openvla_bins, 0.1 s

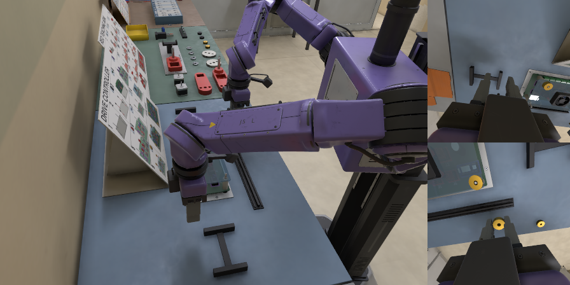R 72 -79 1026, -2 77 64, -22 -63 74, 25. L -50 147 705, -3 77 64, -22 -63 75, 36. Base. Camera 696, 3 -77 -64

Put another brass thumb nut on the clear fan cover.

111 133 121 128 128 128 0 128 128 128 128 128 128 98 128 128 128
